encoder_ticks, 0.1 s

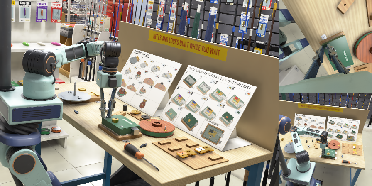R joints -38 88 -106 140 76 99 173, 283 -147 934, -1 0 -100, 99 -11 -1, 16. Torso joints 356. Base. Camera -475 -1557 1480, 53 81 -27, 85 -52 9
1615,3055,838,3643,2911,3175,4011,16,356,0,0,2048

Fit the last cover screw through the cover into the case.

1609,3038,848,3640,2909,3155,3844,25,358,0,0,2048
